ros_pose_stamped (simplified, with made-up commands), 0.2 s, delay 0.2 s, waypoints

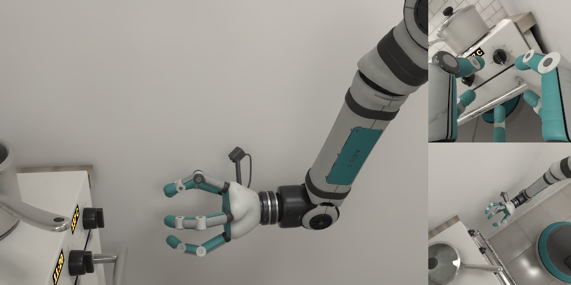R 502 553 859, -1 100 0, 0 0 -100, 75, tips 0 -46 147, 44 -14 147, 27 37 147, -26 36 147, -43 -14 147. Camera -190 532 1314, 90 -7 -42, -8 -100 -1
pose: {position: {x: 0.5022, y: 0.5534, z: 0.8588}, orientation: {x: -0.708, y: -0.003, z: 0.004, w: 0.706}}
gripper: {position: 0.0746}
thumb: {thumb_x: 0.0000, thumb_y: -0.0456, thumb_z: 0.1471}
index: {index_x: 0.0436, index_y: -0.0143, index_z: 0.1467}
middle: {middle_x: 0.0265, middle_y: 0.0369, middle_z: 0.1466}
ring: {ring_x: -0.0264, ring_y: 0.0363, ring_z: 0.1466}
little: {little_x: -0.0432, little_y: -0.0141, little_z: 0.1467}

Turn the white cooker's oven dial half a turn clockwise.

finished: true
